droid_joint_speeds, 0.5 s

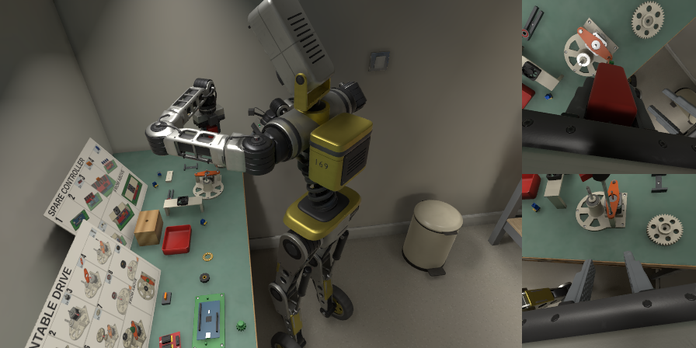R joints 50 46 -67 128 -123 58 11, 375 -26 137, 28 62 -73, 91 -42 0, 42. L joints 91 30 -84 97 -88 97 58, 445 95 219, 1 0 -100, -18 -98 0, 42. Torso joints 481. Base. Camera -508 727 902, 58 -53 -61, -71 -70 -6

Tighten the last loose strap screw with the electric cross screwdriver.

[0.00, 0.00, 0.00, 0.00, 0.00, 0.00, 0.00, 0.62, 0.00, 0.00, 0.00, 0.00, 0.00, 0.00, 0.00, 0.71, 0.000, 0.000, 0.000, 0.000]
